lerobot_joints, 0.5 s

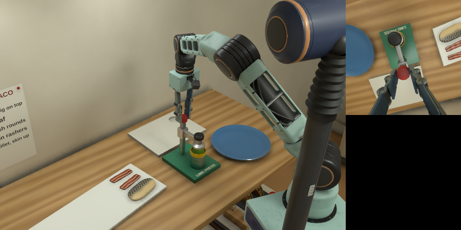R joints -52 41 -49 85 32 69 156, 544 193 202, 0 0 -100, -38 92 0, 30. Torso joints 408. Base. Camera -643 655 1025, 79 -28 -54, -33 -94 1
{"j1.pos": -52.4, "j2.pos": 40.9, "j3.pos": -49.3, "j4.pos": 84.8, "j5.pos": 32.3, "j6.pos": 68.9, "j7.pos": 155.9, "grip.pos": 22, "t1.pos": 407.7, "forward.pos": 0.0, "left.pos": 0.0, "turn_left.pos": 0.0}

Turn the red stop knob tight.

{"j1.pos": -52.4, "j2.pos": 40.8, "j3.pos": -49.4, "j4.pos": 84.7, "j5.pos": 32.1, "j6.pos": 69.1, "j7.pos": 156.0, "grip.pos": 29, "t1.pos": 407.7, "forward.pos": 0.0, "left.pos": 0.0, "turn_left.pos": 0.0}
